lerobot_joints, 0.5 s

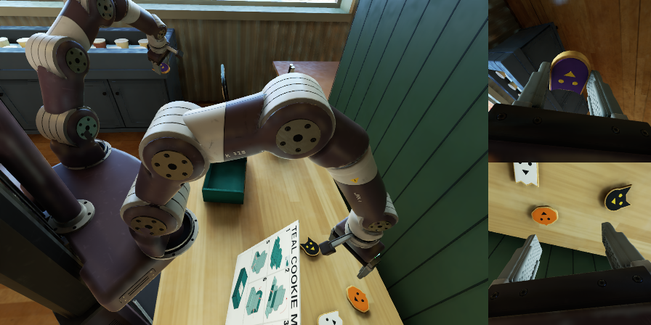R joints 52 24 35 84 5 29 -37, 338 -529 964, 11 -8 -99, 33 94 -4, 84. L joints 23 22 26 71 -34 37 107, 541 473 1123, 28 49 -83, -90 -18 -40, 52. Torso joints 763. Base. Camera -47 -473 1545, 57 44 -69, 64 -77 3
{"right_j1.pos": 52.0, "right_j2.pos": 24.3, "right_j3.pos": 34.9, "right_j4.pos": 84.0, "right_j5.pos": 4.7, "right_j6.pos": 29.5, "right_j7.pos": -36.8, "right_grip.pos": 90, "left_j1.pos": 22.9, "left_j2.pos": 21.9, "left_j3.pos": 26.4, "left_j4.pos": 71.4, "left_j5.pos": -34.3, "left_j6.pos": 37.2, "left_j7.pos": 107.2, "left_grip.pos": 56, "t1.pos": 762.6, "forward.pos": 0.0, "left.pos": 0.0, "turn_left.pos": 0.0}

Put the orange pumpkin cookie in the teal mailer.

{"right_j1.pos": 56.5, "right_j2.pos": 53.3, "right_j3.pos": 26.8, "right_j4.pos": 59.3, "right_j5.pos": 2.1, "right_j6.pos": 37.9, "right_j7.pos": -33.9, "right_grip.pos": 90, "left_j1.pos": 22.9, "left_j2.pos": 21.9, "left_j3.pos": 26.4, "left_j4.pos": 71.4, "left_j5.pos": -34.3, "left_j6.pos": 37.1, "left_j7.pos": 107.3, "left_grip.pos": 54, "t1.pos": 762.6, "forward.pos": 0.1, "left.pos": -0.1, "turn_left.pos": 0.0}
